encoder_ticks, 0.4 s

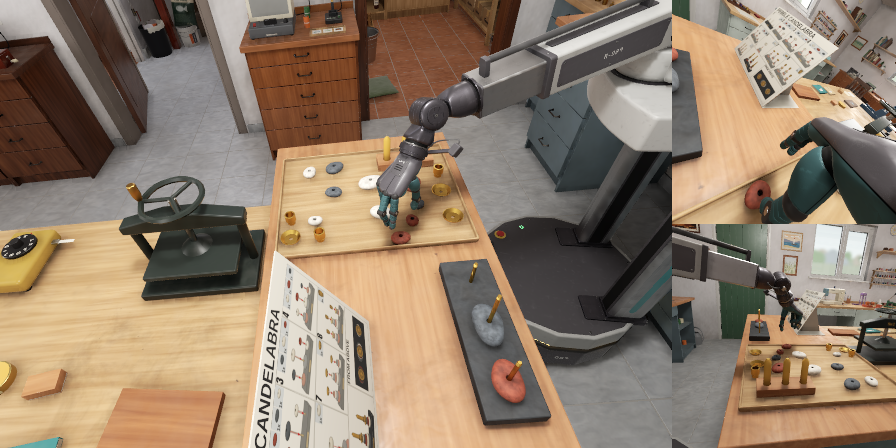R joints -27 82 128 24 -50 -30, 629 385 911, -9 8 -99, 66 75 0, 68, tips 15 6 122, 24 89 123, 7 89 123, -9 32 78, -18 32 70. Torso joints 697. Base. Camera 633 1006 1532, 17 -67 -72, -98 -15 -9
1740,2976,128,2320,1475,1710,68,15,6,122,24,89,123,7,89,123,-9,32,78,-18,32,70,697,0,0,2048

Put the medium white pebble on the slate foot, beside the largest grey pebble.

1836,2955,166,2404,1412,1438,69,15,6,122,24,89,123,7,89,123,-8,31,77,-18,32,70,697,0,0,2048
